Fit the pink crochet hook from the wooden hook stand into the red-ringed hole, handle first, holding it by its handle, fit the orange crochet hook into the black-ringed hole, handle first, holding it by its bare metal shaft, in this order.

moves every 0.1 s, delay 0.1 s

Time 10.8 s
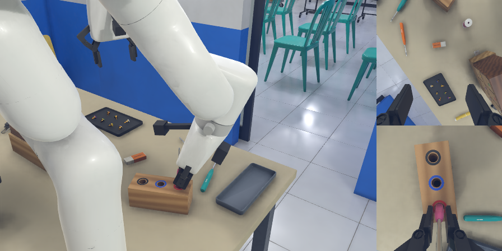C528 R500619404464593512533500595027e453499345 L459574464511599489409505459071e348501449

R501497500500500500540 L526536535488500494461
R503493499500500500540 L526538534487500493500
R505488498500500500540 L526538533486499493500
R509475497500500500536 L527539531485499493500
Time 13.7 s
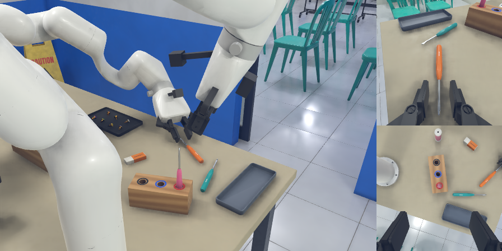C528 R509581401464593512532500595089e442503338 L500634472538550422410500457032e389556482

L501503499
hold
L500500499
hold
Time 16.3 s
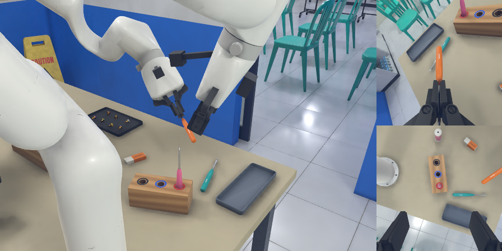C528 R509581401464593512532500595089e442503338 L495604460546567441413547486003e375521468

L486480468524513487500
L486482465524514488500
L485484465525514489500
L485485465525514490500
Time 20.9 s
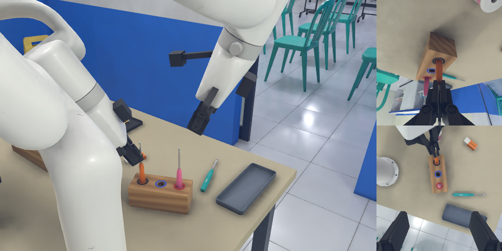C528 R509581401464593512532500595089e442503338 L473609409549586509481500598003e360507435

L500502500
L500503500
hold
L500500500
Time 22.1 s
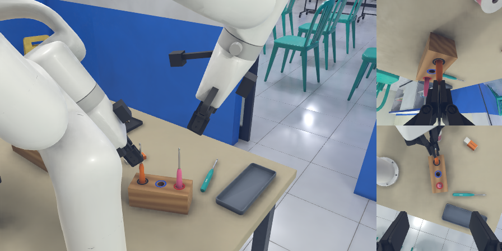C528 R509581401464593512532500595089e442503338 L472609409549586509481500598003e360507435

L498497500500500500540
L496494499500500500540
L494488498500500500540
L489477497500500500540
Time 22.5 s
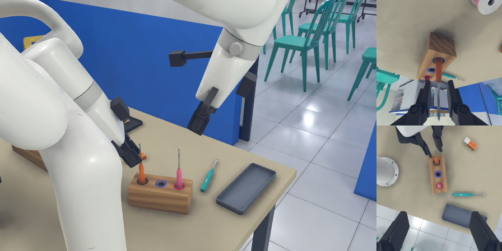C528 R509581401464593512532500595089e442503338 L471606409550586509481500598034e358505436

L485466497500500500540
L484459497500500500540
L484460497500500501537
L487460497
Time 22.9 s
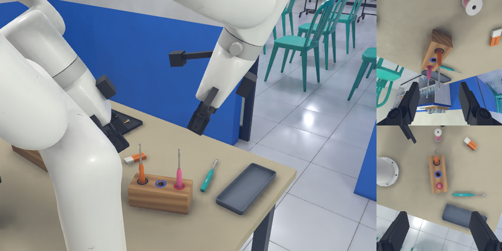C528 R509581401464593512532500595089e442503338 L464589407550586509481500598074e346501439

L489458497
L491462498
L493466498
L495477499
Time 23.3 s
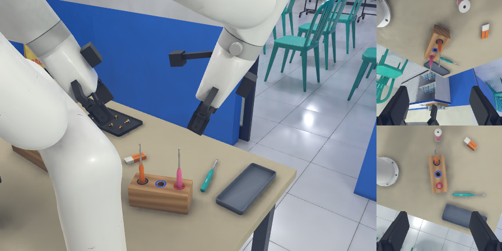C528 R509581401464593512532500595089e442503338 L461576407549586509481500598089e337499441

L497485499
L499494500
hold
hold
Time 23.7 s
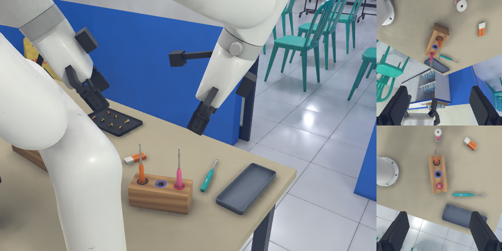C528 R509581401464593512532500595089e442503338 L460572406549587509481500598089e335499441

hold
hold
hold
hold
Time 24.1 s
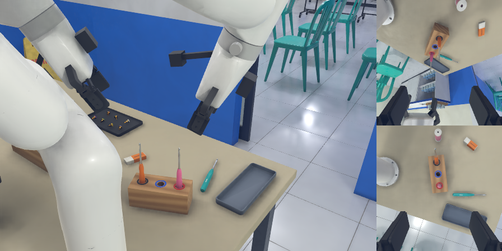C528 R509581401464593512532500595089e442503338 L460572406549587509481500598089e335499441

hold
hold
hold
hold
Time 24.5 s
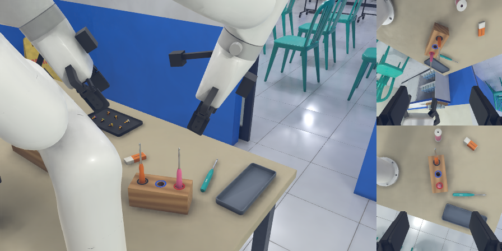C528 R509581401464593512532500595089e442503338 L460572406549587509481500598089e335499441

done
